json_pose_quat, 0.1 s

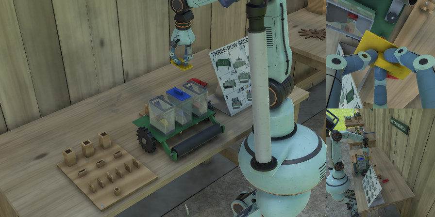R 362 -12 281, 2 -2 -100, 93 -36 2, 12, tips 0 -13 145, 13 7 146, -12 7 146. Base. Camera -474 1274 1054, 50 -67 -55, -82 -57 -4
{"arm": {"position": [0.362, -0.012, 0.281], "rotation": [0.013, 0.825, 0.565, 0.003], "gripper": 0.012, "thumb": [0.000, -0.013, 0.145], "index": [0.013, 0.007, 0.146], "middle": [-0.012, 0.007, 0.146]}, "base": [0.000, 0.000, 0.000]}

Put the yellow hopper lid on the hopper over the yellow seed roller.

{"arm": {"position": [0.351, 0.057, 0.271], "rotation": [0.008, 0.814, 0.581, 0.004], "gripper": 0.000, "thumb": [0.000, -0.005, 0.141], "index": [0.001, 0.002, 0.140], "middle": [0.000, 0.001, 0.139]}}
